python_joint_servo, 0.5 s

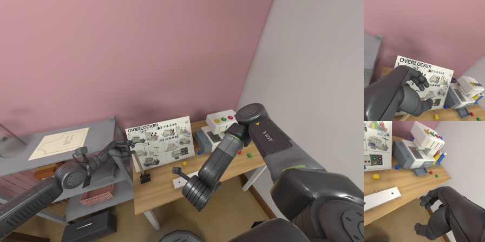R joints 82 31 -126 139 -128 108 -3, 252 -200 202, 0 0 -100, 50 -87 0, 40, tips 15 19 125, 24 74 125, 6 75 126, -10 40 66, -21 39 60. L joints 48 53 -69 104 75 -11 63, 487 75 312, -1 -92 -39, -100 1 0, 25, tips 15 -27 125, 23 -67 125, 6 -67 125, -10 -40 66, -22 -39 60. Torso joints 399. Base. Camera 72 -28 781, 72 -26 -64, -33 -94 0
right.servo_j([1.434, 0.535, -2.196, 2.418, -2.241, 1.879, -0.059])
right.gripper.move(0.040)
right.move_thumb(0.015, 0.019, 0.125)
right.move_index(0.024, 0.074, 0.125)
right.move_middle(0.006, 0.075, 0.126)
right.move_ring(-0.010, 0.040, 0.066)
right.move_little(-0.021, 0.039, 0.060)
left.servo_j([0.840, 0.925, -1.212, 1.824, 1.308, -0.195, 1.106])
left.gripper.move(0.025)
left.move_thumb(0.015, -0.027, 0.125)
left.move_index(0.023, -0.067, 0.125)
left.move_middle(0.006, -0.067, 0.125)
left.move_ring(-0.010, -0.040, 0.066)
left.move_little(-0.022, -0.039, 0.060)
torso.move(0.399)
base.move(0.000, 0.000, 0.000)

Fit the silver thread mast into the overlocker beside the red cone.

right.gripper.move(0.041)
right.move_thumb(0.015, 0.018, 0.125)
right.move_index(0.024, 0.073, 0.125)
right.move_middle(0.006, 0.074, 0.125)
left.servo_j([0.835, 0.919, -1.220, 1.814, 1.313, -0.183, 1.093])
left.gripper.move(0.020)
left.move_thumb(0.015, -0.031, 0.125)
left.move_index(0.023, -0.065, 0.126)
left.move_middle(0.006, -0.063, 0.125)
left.move_little(-0.021, -0.039, 0.060)
